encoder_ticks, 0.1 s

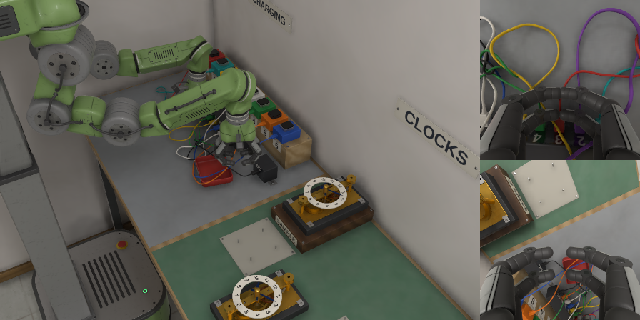R joints 25 -26 86 55 116 153 -65, 424 -360 984, 0 0 -100, -92 40 0, 17, tips 19 -16 131, 18 17 130, -18 16 131, -18 -16 131. L joints -13 4 43 47 141 127 58, 488 72 825, -16 -7 -98, 1 100 -7, 0, tips 19 5 129, 18 -4 129, -18 -7 131, -18 7 131. Torso joints 760. Base. Camera -88 -1292 1966, 36 64 -68, 87 -49 -1
2332,1755,3021,2669,3367,3784,1306,17,19,-16,131,18,17,130,-18,16,131,-18,-16,131,1895,2089,2532,2587,3654,3493,2712,0,19,5,129,18,-4,129,-18,-7,131,-18,7,131,760,0,0,2048

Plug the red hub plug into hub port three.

2331,1762,3017,2664,3367,3783,1308,17,19,-17,131,18,17,130,-18,15,131,-18,-16,130,1900,2114,2521,2573,3660,3481,2710,0,18,-15,111,18,27,100,-18,26,97,-18,-26,97,760,0,0,2048
